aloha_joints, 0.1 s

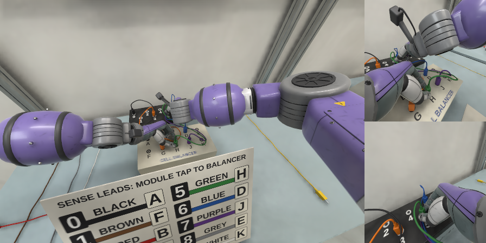R joints 107 16 -110 92 -153 60 -31, 603 67 118, 34 56 -76, 86 -51 1, 0, tips 19 36 124, 16 58 125, 6 45 63, -10 43 56. L joints 100 58 -104 126 42 -26 89, 413 31 122, -16 -62 -77, -96 27 -1, 0, tips 16 -39 123, 16 -60 125, 7 -45 63, -10 -43 55. Torso joints 471. Base. Head 0 46. Camera 145 0 512, 70 0 -72, 0 -100 0
[1.737, 1.015, -1.812, 2.197, 0.738, -0.455, 1.561, 0.00, 0.016, -0.039, 0.123, 0.016, -0.060, 0.125, 0.007, -0.045, 0.063, -0.010, -0.043, 0.055, 1.869, 0.284, -1.919, 1.607, -2.676, 1.043, -0.540, 0.00, 0.019, 0.036, 0.124, 0.016, 0.058, 0.125, 0.006, 0.045, 0.063, -0.010, 0.043, 0.056, 0.471, 0.000, 0.000, 0.000, 0.001, 0.799]

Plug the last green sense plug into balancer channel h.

[1.724, 1.008, -1.817, 2.179, 0.733, -0.447, 1.556, 0.00, 0.018, -0.063, 0.112, 0.021, -0.034, 0.114, 0.007, -0.045, 0.063, -0.010, -0.043, 0.055, 1.850, 0.271, -1.928, 1.581, -2.678, 1.029, -0.542, 0.00, 0.019, 0.062, 0.113, 0.020, 0.034, 0.113, 0.006, 0.045, 0.063, -0.010, 0.042, 0.056, 0.470, 0.000, 0.000, 0.000, 0.001, 0.799]
